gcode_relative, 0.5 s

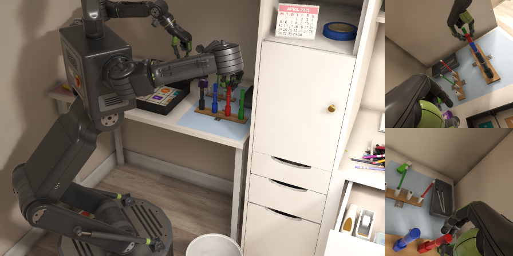R 524 -83 140, -1 0 -100, 97 22 -1, 15, tips 15 32 124, 24 61 125, 6 62 124, -10 43 56, -22 42 51. L 454 183 194, -1 -1 -100, -71 70 0, 8, tips 15 -30 124, 15 -63 125, 7 -43 74, -9 -40 66, -21 -39 59. Base. Camera -402 -1419 1006, 41 73 -55, 87 -49 0

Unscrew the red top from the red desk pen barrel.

T1 G91 G1 X0.9 Y1.1 Z0.6 A-0.3 B-0.3 C-63.1 S21.0
T1 M100 (thumb) -0.2 -1.2 -0.1
T1 M100 (index) 0.0 2.2 0.0
T1 M100 (middle) 0.0 1.5 1.0
T1 M100 (ring) 0.2 -1.8 7.0
T1 M100 (little) -0.4 -2.0 5.0
T2 G91 G1 X0.1 Y0.6 Z-0.1 A0.0 B0.0 C0.0 S7.4
